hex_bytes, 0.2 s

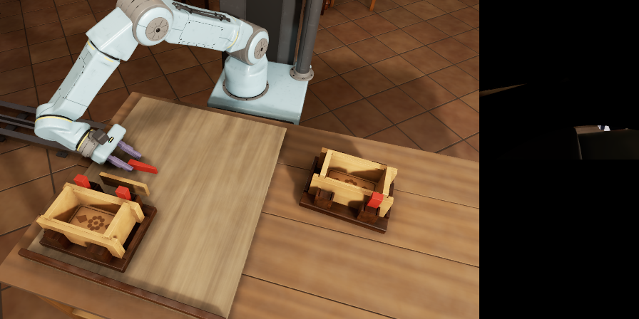R -280 661 508, 80 54 -26, 30 1 95, 33. Camera 689, 0 78 62, 100 0 0

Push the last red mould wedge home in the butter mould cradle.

7F980680D800800800882
